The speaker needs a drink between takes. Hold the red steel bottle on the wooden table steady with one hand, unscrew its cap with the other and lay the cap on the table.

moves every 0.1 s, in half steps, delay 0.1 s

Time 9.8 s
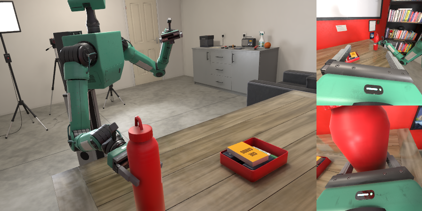C520 R483605390572530437434500425089e394623495 L516520588498507400402518503110e493584702

R509492539500492500500 L494512434499502459500
R511490548500490500500 L490516418499502459500
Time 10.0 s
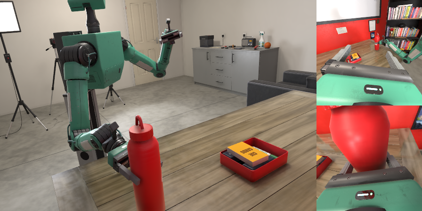C520 R483605392572530438435500424089e394623496 L516521584498507400404528504110e495585699

R514490561500488500500 L488518413502504461500
R519488573498484499500 L490518418507504461500
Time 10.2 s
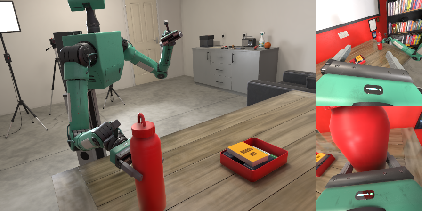C520 R485605397575531441438500422089e392624498 L516523575498507400409542504110e498586692

R522490588499480502500 L494518432517504466500
R526488599499480502500 L494518445527504473500
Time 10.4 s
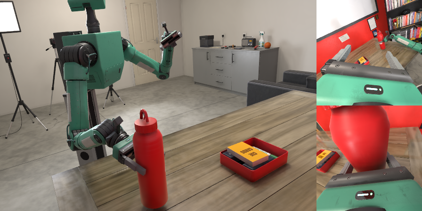C520 R487604404577531445442500419089e390625500 L515525566498509400416554507110e502586685

R526488603500480500500 L494518454533504479500
R528488604500478500500 L496520455533504479500
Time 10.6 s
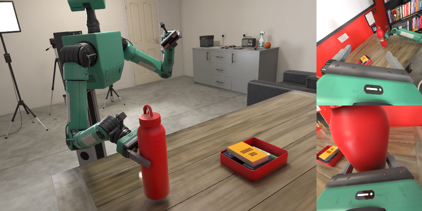C520 R490604414581532450448500415089e388625503 L514527559497518402422561514110e507582680

R526490603500476500500 L494518454533506479500
R526490603498476499500 L494518454533508479500
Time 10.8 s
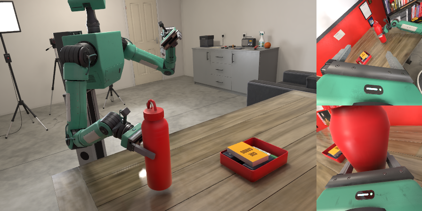C520 R492603424584532457454500411089e386626506 L514529554498530405427565522110e512576675

R526492603498478499500 L493518456535508480500
R528490604500478500500 L493520456534510482500
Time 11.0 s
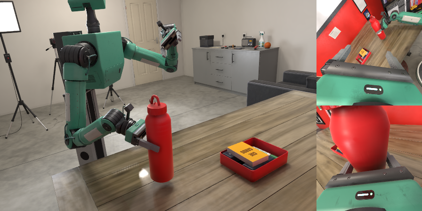C520 R495603435588532464462500408089e384626508 L514531549498542409433567532110e517569669

R526490603500478500500 L493518456534512482500
R526492603499478497500 L495518457532514481500
